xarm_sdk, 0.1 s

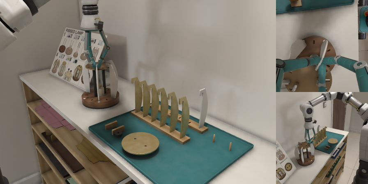R 480 106 190, 2 0 -100, -84 54 -2, 0, tips 0 -9 199, 4 3 199, -5 3 199. Base. Camera 59 -778 478, 54 75 -39, 81 -58 -1
arm.set_servo_cartesian([479.7, 106.0, 190.0, -179.0, 0.4, -122.9])
arm.set_gripper_position(2)
arm.move_thumb(0.0, -9.2, 199.2)
arm.move_index(4.1, 2.6, 198.8)
arm.move_middle(-4.9, 2.9, 198.7)
base.move(0.0, 0.0, 0.0)

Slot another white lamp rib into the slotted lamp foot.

arm.set_servo_cartesian([479.6, 106.5, 187.0, -179.0, 0.4, -122.9])
arm.set_gripper_position(15)
arm.move_thumb(1.0, 3.0, 194.2)
arm.move_index(-7.9, -8.9, 192.8)
arm.move_middle(6.8, -5.5, 193.1)
base.move(0.0, -0.1, 0.0)
